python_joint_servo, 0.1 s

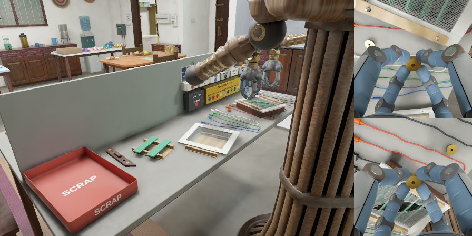R joints 22 87 -103 69 92 -77 -153, 821 -104 932, 0 0 -100, -94 -35 0, 22, tips 0 -20 178, 21 0 178, 0 22 178, -21 0 178. L joints 41 60 -84 114 63 -106 161, 599 111 930, 1 0 -100, 7 -100 0, 22, tips 0 21 178, 20 0 178, -1 -21 178, -21 0 178. Torso joints 362. Base. Camera -800 576 1397, 92 -1 -39, -2 -100 -3
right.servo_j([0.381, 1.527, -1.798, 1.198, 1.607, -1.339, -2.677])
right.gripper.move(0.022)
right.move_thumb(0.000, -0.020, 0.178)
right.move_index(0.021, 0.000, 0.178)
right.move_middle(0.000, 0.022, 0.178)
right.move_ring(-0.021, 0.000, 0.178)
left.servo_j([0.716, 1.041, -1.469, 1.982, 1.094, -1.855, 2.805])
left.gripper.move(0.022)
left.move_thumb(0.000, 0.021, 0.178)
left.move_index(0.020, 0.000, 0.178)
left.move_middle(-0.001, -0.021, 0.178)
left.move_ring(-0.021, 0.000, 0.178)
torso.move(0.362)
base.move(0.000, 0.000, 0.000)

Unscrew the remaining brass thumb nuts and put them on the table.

right.servo_j([0.416, 1.511, -1.800, 1.135, 1.608, -1.334, -2.598])
right.gripper.move(0.008)
right.move_thumb(0.000, -0.017, 0.176)
right.move_index(0.016, -0.001, 0.175)
right.move_middle(0.000, 0.017, 0.176)
right.move_ring(-0.015, 0.000, 0.175)
left.servo_j([0.812, 1.068, -1.499, 1.958, 1.115, -1.810, 2.603])
left.gripper.move(0.007)
left.move_thumb(0.000, 0.017, 0.176)
left.move_index(0.013, 0.000, 0.175)
left.move_middle(0.000, -0.018, 0.177)
left.move_ring(-0.016, 0.000, 0.175)
